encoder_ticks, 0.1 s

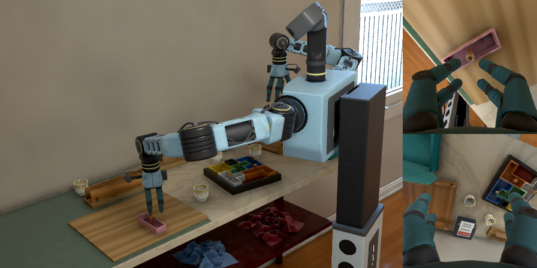R joints 114 85 -89 128 -72 109 136, 337 -318 300, 0 0 -100, 0 100 0, 112, tips 19 -66 131, 19 66 131, -19 66 131, -19 -66 131. L joints 99 72 -116 100 -90 73 -20, 452 384 89, 0 0 -100, 69 -73 0, 25, tips 19 21 131, 19 -21 131, -19 -20 131, -19 20 131. Torso joints 795. Base. Camera -546 1488 872, 55 -76 -34, -82 -56 -6
3349,3012,1040,3505,1231,3283,3600,112,19,-66,131,19,66,131,-19,66,131,-19,-66,131,3178,2870,732,3181,1027,2880,1822,25,19,21,131,19,-21,131,-19,-20,131,-19,20,131,795,0,0,2048

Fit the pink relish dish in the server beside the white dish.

3349,3012,1040,3505,1232,3283,3600,112,19,-66,131,19,66,131,-19,66,131,-19,-66,131,3142,2856,722,3164,1015,2835,1823,14,19,16,131,19,-15,131,-19,-15,131,-19,15,131,795,0,0,2048
